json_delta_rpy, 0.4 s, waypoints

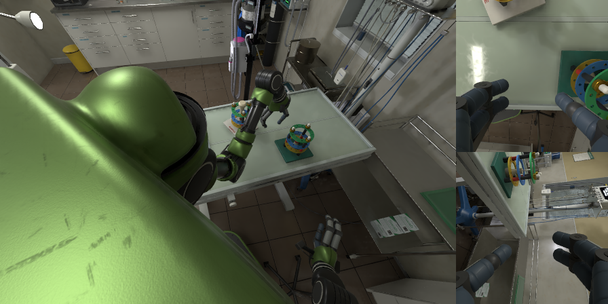R 408 -72 198, 90 40 -17, 16 7 99, 49, tips 0 -34 145, 12 33 146, -12 33 146. L 578 358 236, -2 1 -100, 89 -46 -2, 56, tips 0 37 146, 12 -36 147, -12 -35 146. Base. Head 52 57. Camera 76 56 812, 34 43 -84, 79 -62 0

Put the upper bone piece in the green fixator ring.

{"right": {"position": {"x": 0.3, "y": -0.3, "z": -0.2}, "thumb": {"thumb_x": 0.0, "thumb_y": -0.3, "thumb_z": 0.0}, "index": {"index_x": 0.0, "index_y": 0.3, "index_z": 0.0}, "middle": {"middle_x": 0.0, "middle_y": 0.3, "middle_z": 0.0}}, "left": {"position": {"x": -142.2, "y": 80.6, "z": -20.7}, "rotation": {"roll": 0.2, "pitch": 0.5, "yaw": 19.9}, "grip": 0.45, "thumb": {"thumb_x": 0.0, "thumb_y": 0.5, "thumb_z": -0.3}, "index": {"index_x": 0.0, "index_y": -0.3, "index_z": -0.1}, "middle": {"middle_x": 0.0, "middle_y": -0.3, "middle_z": 0.0}}, "base": {"forward": 0.2, "left": 0.0, "turn_left": 0.0}, "head": {"pan": -0.1, "tilt": 0.0}}
